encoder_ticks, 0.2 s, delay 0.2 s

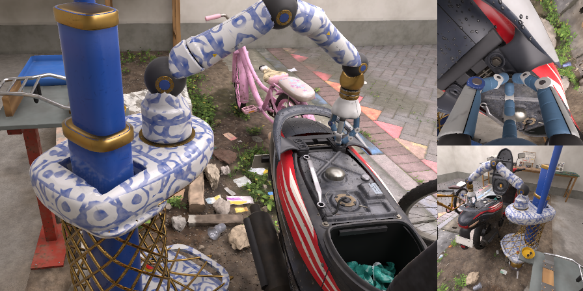R joints 47 52 17 78 -17 52 81, 507 -330 54, -1 0 -100, -28 -96 0, 7, tips 0 -12 145, 9 7 145, -11 5 145. Torso joints 478. Base. Camera -696 -799 705, 68 55 -49, 64 -77 3
2580,2641,2240,2940,1854,2645,2970,7,0,-12,145,9,7,145,-11,5,145,478,0,0,2048

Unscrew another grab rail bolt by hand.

2664,2669,2383,2937,1716,2676,2424,0,0,-4,141,1,-3,139,1,1,139,477,0,0,2048
